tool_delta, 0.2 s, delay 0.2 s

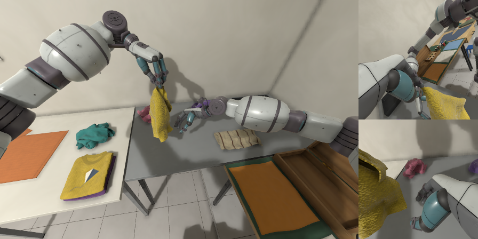R 1 499 483, -61 66 -43, -34 27 90, 50, tips 21 23 153, 30 93 155, 6 93 155. L -85 226 479, 28 95 -12, -86 31 40, 0, tips 21 -49 153, 32 -65 156, 7 -55 151. Base. Head -10 42. Camera 1416, 0 67 74, 100 0 0

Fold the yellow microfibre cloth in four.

R504503515527501499500t500500500i500500500m500500500 L500500500500500500500t505466485i496527487m500506497 B500500500 E500500
